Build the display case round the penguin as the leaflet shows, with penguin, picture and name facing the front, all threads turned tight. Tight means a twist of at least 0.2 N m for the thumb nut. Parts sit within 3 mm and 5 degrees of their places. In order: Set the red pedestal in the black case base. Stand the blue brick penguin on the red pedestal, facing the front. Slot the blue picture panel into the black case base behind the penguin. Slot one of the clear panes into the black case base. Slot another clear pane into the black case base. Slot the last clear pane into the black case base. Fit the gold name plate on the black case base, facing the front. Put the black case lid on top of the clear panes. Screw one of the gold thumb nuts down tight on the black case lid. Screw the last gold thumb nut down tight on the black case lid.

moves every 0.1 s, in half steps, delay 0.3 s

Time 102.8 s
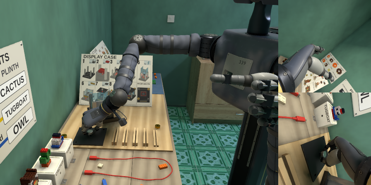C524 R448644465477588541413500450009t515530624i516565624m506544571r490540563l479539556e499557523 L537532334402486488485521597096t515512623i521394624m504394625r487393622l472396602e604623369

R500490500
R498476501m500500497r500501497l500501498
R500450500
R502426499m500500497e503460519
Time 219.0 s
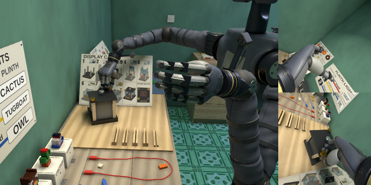C524 R463615526501600500437501423018t513531624i523564625m507563624r490540560l479540554e542553587 L510532355401486509506521597096t515512623i521394624m504394625r487393622l472396602e583623376

R501498497500572500500r500501498l500501498
R502498499501578502500e485506490
R499498498501588502500
R499498498501596502500r499501499l500501499
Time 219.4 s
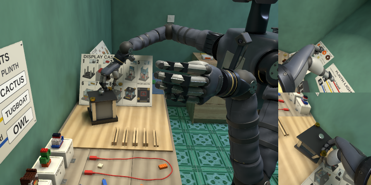C524 R463615526501600500406501465018t514531624i523564625m506563625r490541558l479540552e544550588 L510532355401486509506521597096t515512623i521394624m504394625r487393622l472396602e583623376

R499498498501604502500
R499498498503606501500
R498496501503608501500e432496426
R498498501502608499500e436486421
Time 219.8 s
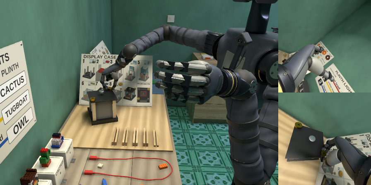C524 R463615526500600499406501533018t514531624i523564625m506563624r490542556l478542551e536551581 L511532355401486509506521597096t515512623i521394624m504394625r487393622l472396602e583623376

R498498501502606499500
R498496501503600501500
R500498500502590499500t501509498i500496499m500497499r500501500e461504433
R500498500502562499500t501503500i500499500m500499500
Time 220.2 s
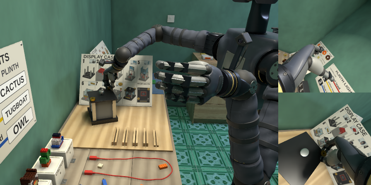C524 R463615526500600499456501590018t514530624i523564625m506562624r490542556l478542551e523550566 L511533355401486509506521598096t515512623i521394624m504394625r487393622l472396602e583623376

Rt501499500i500501500m500501500r500499500e490486478
R501498502500486500500t501498500i500502500m500502500r500499500e501476502
R499498503500454500500t501497500i500504500m500503500 Le500500500
R501498502500426500500t500497500i500504500m500504500e530480550
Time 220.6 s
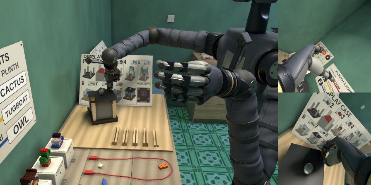C524 R463615526500600500500500600020t513529624i524564625m506564625r490542556l478542550e518550557 L510532355401486509506521597096t515512623i521394624m504394625r487393622l472396602e583623376

R501500502500404500500i500502500
R500498500500396500500t500498500m500502500r500499502l500499502
R502500499500394500500t501498500i500501500m500502500r500499503l500498505
R502500499500394500500r500499507l500499504
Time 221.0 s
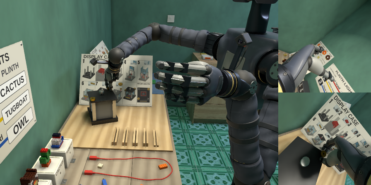C524 R463615526500600500451500587027t514526624i524568625m506567625r490542556l478542550e523546566 L510532355401486509506521597096t515512623i521394624m504394625r487393622l472396602e583623376

R501500502498394501500l501499506
R501500502498396501500r500500504
R500500500498402501500r500500502l501499504e551502543
R498498501498412501500r500500502
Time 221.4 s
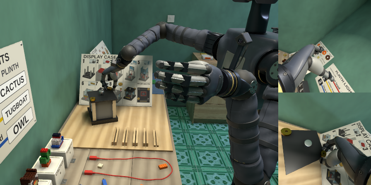C524 R463615526501600501404501528030t515524624i524569625m506569625r490540562l478540556e536548581 L511532355401486509506521597096t515512623i521394624m504394625r487393622l472396602e583623376

R498498501498422501500r500500502
R498500501498428501500
R498500501497432499500
R498498501498432501500
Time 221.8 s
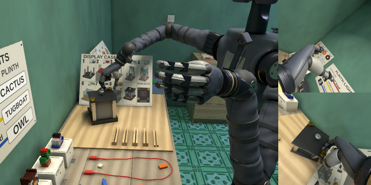C524 R463615526500600501407501462030t515524624i524569625m506569625r490540565l479539559e544548588 L511532355401486509506521597096t515512623i521394624m504394625r487393622l472396602e583623376

R500498500500430500500
R500500500500424500500
R499500498500416500500
R499500498500410500500
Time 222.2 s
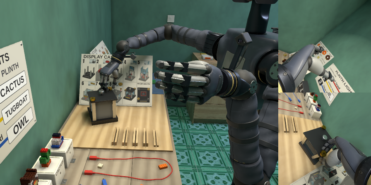C524 R463615526500600501437501422030t515524624i524569625m506569625r490540566l479539560e542551587 L511532355401486509506521597096t515512623i521394624m504394625r487393622l472396602e583623376

R499500498500402500500
R500500500499398498500e431510424
R500500500499402498500
R499500498500418500500t500505500i500496500m500496500
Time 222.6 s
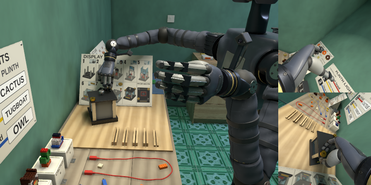C524 R463614526500600501498501400030t515524624i524569625m506569625r490540566l479539560e532555578 L511532355401486509506521597096t515512623i521394624m504394625r487393622l472396602e583623376

R502502499502448499500
R501500502503476501500m500496500
Rt500499500i500496500m500496500
Rt500504499i499500500m501500500
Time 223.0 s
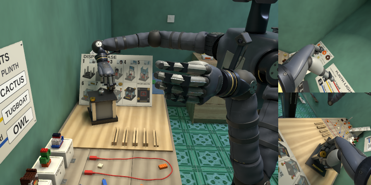C524 R463615526500600499553499415025t515527624i524566625m506566625r490540566l479539560e521557563 L510533355401486509506521598096t515512623i521394624m504394625r487393622l472396602e583623376

Rt501509498i500497499m500497499r500500498l500500498
Rt501514497i499496499m500495498r500500497l501500497
R500498500500506500500i500496499
R502498499500518500500t501512497i500496499r500500497l501501497
R501498497500538500500m500494498r500500497e522492536
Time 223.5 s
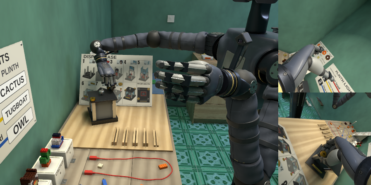C524 R463615526500600500556500417020t515529624i523564625m506564625r490540565l479539559e521557562 L511532355401486509506521597096t515512623i521394624m504394625r487393622l472396602e583623376

R502498499500572500500l500500498
R502498499500598500500r500500497l500500498
R502498499500606500500e572486581
R500498500498604501500r500501497l500501498
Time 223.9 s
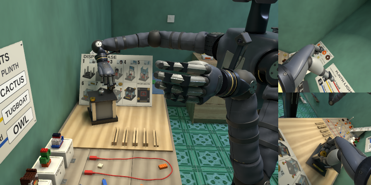C524 R463615526500600501537501407018t515530624i524563625m506564625r490540561l479540555e526556570 L510532355401486509506521597096t515512623i521394624m504394625r487393622l472396602e583623376

R500500500499594503500
R500500500499584503500
R500498500498576501500i499496499r500501499l500501499e530478522
R500498500500570500500
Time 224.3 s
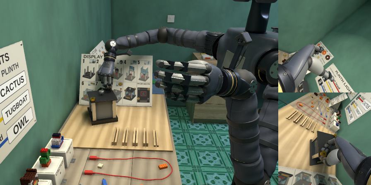C524 R463615526501600501463501407018t515531624i524563625m507564625r490541558l479540553e540553585 L511532355401486509506522597096t515512623i521394624m504394625r487393622l472396602e584622376

R500498500500568500500
R500498500500568500500r499501499l500501499
R500500500500570500500
R500500500500576500500
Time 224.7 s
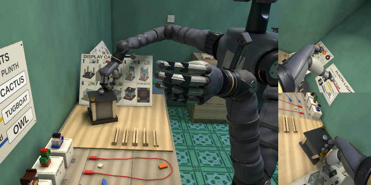C524 R463615526500600501420501440018t515531624i524563625m507564625r490542557l478541552e544549588 L511532355401486509506521597096t515512623i521394624m504394625r487393622l472396602e584622376

R500498500500586500500
R498500501500596500500
R498500501502604499500
R498498501502608499500e434492434
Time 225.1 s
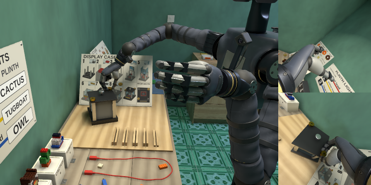C524 R463615526501600500401501489018t515531624i524563625m507565625r490542556l478542551e541549585 L511532355401486509506521597096t515512623i521394624m504394625r487393622l472396602e584622376

R499498503503610501500
R501498502503610501500e440498424
R501500502502608499500t506512497r500501500
R500498500500600500500
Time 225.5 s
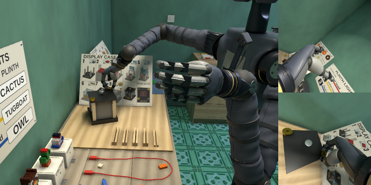C524 R463615526500600499421501561018t513531624i524563625m507564625r490542556l478542551e528548573 L511533355401486509506521598096t515512623i521394624m504394625r487393622l472396602e583623376

R497498499500586500500t506508498i499497499m500498499e468508442
R497500499500554500500t502502500i500499500m500501500r500499500 Le502500499
R497498499t502498500i500501500m500503501e493486483
R497498499499482498500t502496501i500502500m500504501e502482504
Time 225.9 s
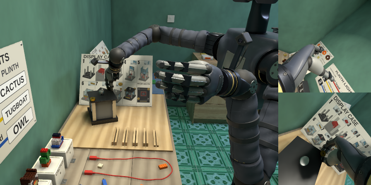C524 R464615526500600500484500599016t510531624i524563625m506561624r490543556l478542551e519550558 L511532355401486509506521597096t515512623i521394624m504394625r487393622l472396602e583623376

R498500501499450498500t502496500i500503499m500505500
R498502501497424499500t501496500i500503500m500505500e532482553
R501502502497408499500i500502500
R502498499500406500500t502497500r500498502l500499501
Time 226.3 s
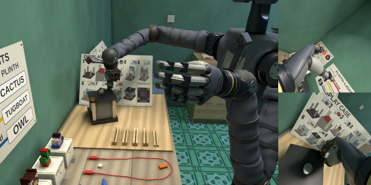C524 R463614526500600501489499599022t510528624i524566625m506564625r490542556l478542551e519547559 L510532355401486509506521597096t515512623i521394624m504394625r487393622l472396602e584622376

R502498499500420500500t503498500i500501500m500501500r500499506l501498505
R500500500500450500500t503499501m500501501r500499506l501497505
R500500500498478501500t503499501l501498505
R500500500498492501500t502500500r500500502l500500503
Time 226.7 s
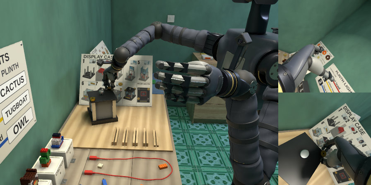C524 R463614526500600501431500573029t511525624i524568625m506568625r490541557l478542552e528546572 L511532355401486509506521597096t515512623i521394624m504394625r487393622l472396602e583623375

R500500500t501500500r500500502l500500503
Rr500500502
Rr500500502
Rt500506500i499495501m500494500r500500502
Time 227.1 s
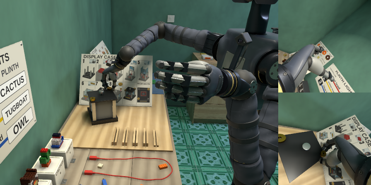C524 R463614526500600500420500560030t515524624i524569625m506569625r490540563l478539557e530546574 L510532355401486509506521597096t515512623i521394624m504394625r487393622l472396602e583623375

R500502500500502500500t500509500i500491501m500491500
R498504501500504500500t501508498i499497499m500496498r500500501
R498502501500504500500t500503500i500497500m500499500
Rt501508498i499495499m500496499r500500499
R500500500500502500500t502517495i499490497m499491497r500500497l501500498
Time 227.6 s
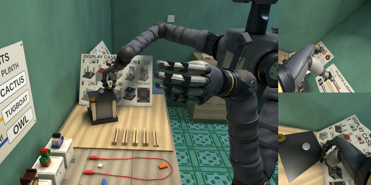C524 R463615526500600500421500561020t515529625i524564626m506564626r490540566l478539559e529547574 L511532355401486509506521597096t515512623i521394624m504394625r487393622l472396602e583623375

R500502500500504500500t503524491i498487495m499487495
Rr500500497l501501497
R500500500500506500500t503523492r500500497
R500500500500518500500l501500498
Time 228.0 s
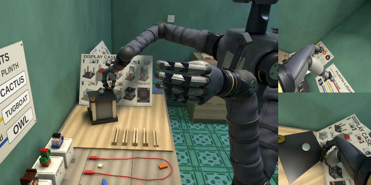C524 R463615526500600500422500562017t515530624i524562625m506563625r490540564l479539558e529547574 L511532355401486509506521597096t515512623i521394624m504394625r487393622l472396602e583623375

R500500500500530500500r500500497l500500498
R500500500500536500500
R501500502500536500500r500501497l500500498
R501500502500534500500
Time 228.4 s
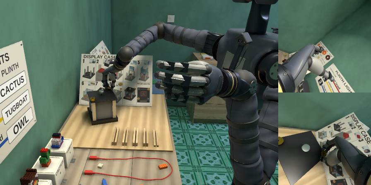C524 R463615526500600500428500570016t513531624i524562625m506562625r490540561l479540555e527547571 L511532355401486509506521597096t515512623i521394624m504394625r487393622l472396602e583623375

R501500502502534499500t508523492r500501498l500501498
R501500502502536499500
R501500502500536500500e484500475
R501500502500536500500t511523492i497488497r500501499l500501499
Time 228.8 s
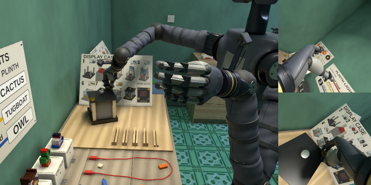C524 R463615526500600500448500586016t510531624i525561625m506562625r490541558l479540553e523548566 L510532355401486509506521597096t515512623i521394624m504394625r487393622l472396602e583623375

R501500502500536500500
R500500500500536500500
R500500500500536500500t513523492i498488496r499501499
R500500500500536500500
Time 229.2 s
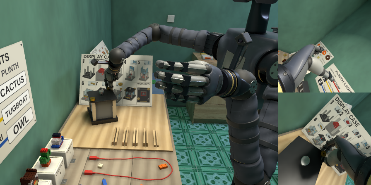C524 R463615526500600500473500596015t509531623i524561625m506562625r490542557l478541552e520549561 L511532355401486509506521597096t515512623i521394624m504394625r487393622l472396602e583622376

R497500499500530500500t514523491i497488495
R497500499500518500500t515523492i496487495m500493497
hold
hold
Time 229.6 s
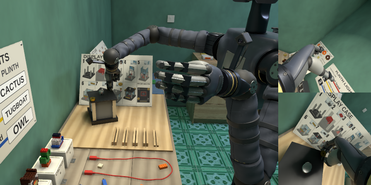C524 R463615526500600500498500600013t509532623i525561626m506559624r490543556l478542551e517550556 L511532355401486509506521597096t515512623i521394624m504394625r487393622l472396602e583623376

Rt514521492i497487495m500494497
Rt507510498i499494498m500497499
Rt500499500i500501500m500501500
Rt500498500i500502500m500502500
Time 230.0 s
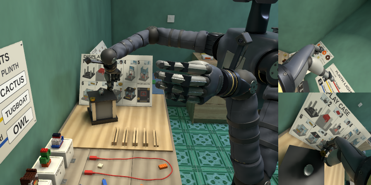C524 R463615526500600500503500600014t509532623i525562626m506560624r490543556l478542551e517551556 L511532355401486509506521597096t515512623i521394624m504394625r487393622l472396602e583623376

Rt501497500i500503500m500503500
Rt501496500i500504500m500504500
Rt504493501i499506500m500508501r500498502l500499501
Rt505494501m500508501r500498506l500500503
Rt505497501m501505501r500500505l500499504
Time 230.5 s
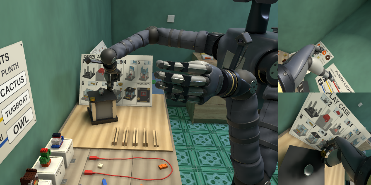C524 R463615526500600500503500600021t509528623i525565626m506563624r490543556l478542551e517551556 L511532355401486509506521597096t515512623i521394624m504394625r487393622l472396602e583623376

Rt504499500r500500503l501497504
Rt504500500r500500502l501498505
Rr500500502
Rt501500500r500500502
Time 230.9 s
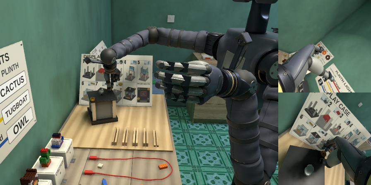C524 R463615526500600500503500600032t514523624i524570626m506570626r490541561l478540555e517551556 L511532355401486509506521597096t515512623i521394624m504394625r487393622l472396602e583623376

Rr500500502
Rr500500502l500500501
hold
R500500500500490500500r500500501
R498498501500476500500t499500501r500499501l501500500e507486512
R498498501500454500500
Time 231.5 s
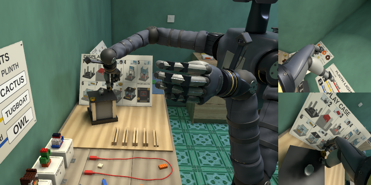C524 R463615526500600500503500600032t516523624i524570626m507570626r490541565l478539559e517551556 L511532355401486509506521597096t515512623i521394624m504394625r487393622l472396602e583623376

R500498500500430500500
R503498501500420500500t499501500
R501498502500422500500t499500499
R500500500500442500500e531492544
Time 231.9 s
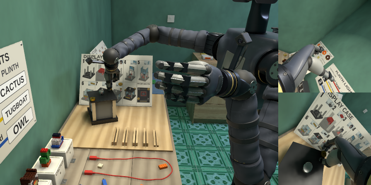C524 R462615526500600500478500598032t515523625i524570626m507570626r490540566l479539560e520548562 L510533355401486509506521597096t515512623i521394624m504394625r487393622l472396602e583623376

R500500500500468500500
R499500498498486501500
hold
hold
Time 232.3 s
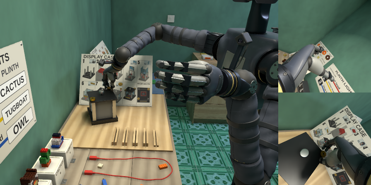C524 R463615526500600500434500575032t515524624i524570626m507570626r490540566l479539559e526547570 L511532355401486509506522597096t515512623i521394624m504394625r487393622l472396602e583623376

R502500499500502500500t500501500i500497500m500498500
R502500499502504499500t500509500i500489500m500489500
Rt500511501i500488500m500488500
R499500498500502500500t500510500i500493499m500494499
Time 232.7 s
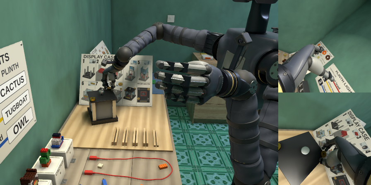C524 R463615526500600500432500573032t515524624i524570626m507570626r490540566l479539559e527547571 L511532355401486509506521597096t515512623i521394624m504394625r487393622l472396602e583623376

R500500500497502499500t501503499m499496498
R502502499499504498500t502512495i498493497m499492496r500500498l500500498
R500500500500504500500t503520492i498488496m499487494r500500497
R499500498500504500500t503523491i497487495m499487494l501500497
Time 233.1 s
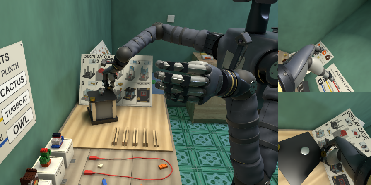C524 R463615526500600500433500574019t514529625i524562626m507564627r490540566l479539559e526547570 L511532355401486509506521597096t515512623i521394624m504394625r487393622l472396602e583623376

R502498499500514500500t503523492i498487496m500487495r500500497
R502498499501526502500r500500497l501501497
R500498500500532500500
R500498500500534500500r500500497l500500498
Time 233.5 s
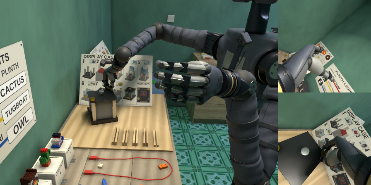C524 R463615526501600500436501577016t515531624i524561625m505562625r490540563l479539557e525547569 L511532355401486509506521597096t515512623i521394624m504394625r487393622l472396602e583623376

R502500499500534500500m499487494l500500498e483496473
R502500499500534500500t507523492r500501497l500500498
R502498499502534499500
R504498500502534499500t510523492m499486494l500501498
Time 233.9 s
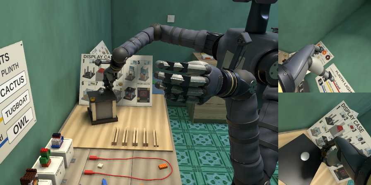C524 R462615526500600500456500590016t511531624i525560625m507563626r490540560l479540554e522548564 L510532355401486509506521597096t515512623i521394624m504394625r487393622l472396602e583622376

R503498501500534500500
R503498501500534500500t514523492r500501499l500501499
R502498499499534498500
R502498499499532498500t517523492i496490496r500501499l500501499
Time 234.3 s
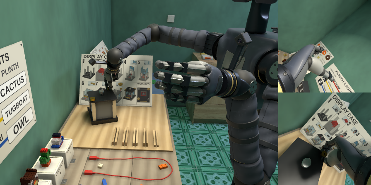C524 R462615526500600500479500598015t508531623i525558625m507563626r490541557l478540552e519549559 L510532355401486509506521597096t515512623i521394624m504394625r487393622l472396602e583623376

R499498498500520500500
R499498498
Rt518524492r499501499
hold
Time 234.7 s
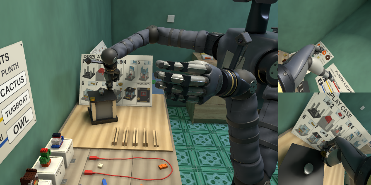C524 R463615526501600500502500600015t508531623i524560625m507562626r490542556l478541551e517550556 L511532355401486509506521597096t515512623i521394624m504394625r487393622l472396602e583622376

Rt514518495i498491497m498490496r500501500
Rt504506499i499496499m499496499r501500500
Rt499499500i500501500m500501500
Rt499498500i500502500m501502500r500499500
